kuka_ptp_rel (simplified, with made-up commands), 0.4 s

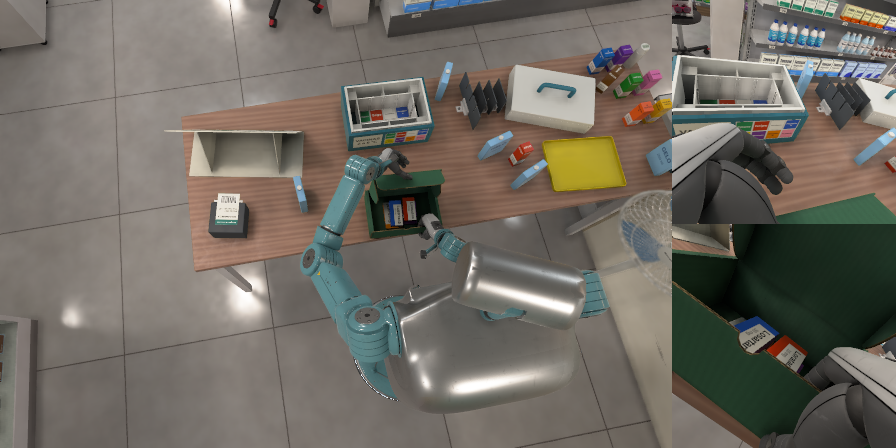R joints 5 16 -48 100 -19 -58 63, 379 -53 796, 9 17 -98, 100 -4 9, 2, tips 15 33 124, 20 47 124, 5 53 123. L joints 47 18 -40 85 61 -68 59, 521 2 1026, -32 -75 -58, -91 7 40, 48, tips 16 -15 125, 21 -78 125, 4 -78 125. Torso joints 403. Base. Camera 4 325 2278, 29 -6 -96, -18 -98 0

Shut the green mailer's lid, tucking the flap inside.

R: GRIP(0.0)
L: PTP_REL {A1 -4.33, A2 1.61, A3 -0.49, A4 4.14, A5 -1.69, A6 1.70, A7 1.03}
L: GRIP(47.6)
L: SET_thumb({thumb_x -0.8, thumb_y -0.4, thumb_z -0.9})
